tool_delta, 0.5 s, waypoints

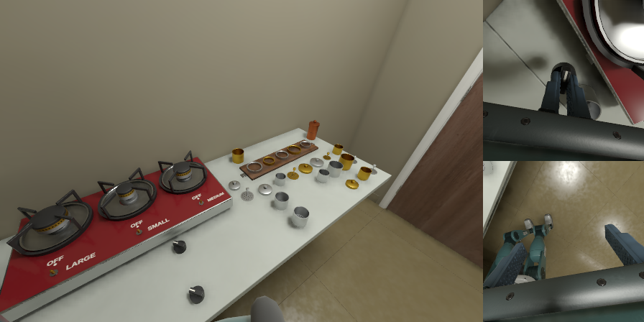R 433 183 197, 0 100 0, 99 0 -11, 110. L -662 478 239, -1 100 0, 97 1 -25, 11. Base. Camera 567, 0 60 80, 100 0 0

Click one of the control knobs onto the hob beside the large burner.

R500501500 L501631465499500436490 B500500500
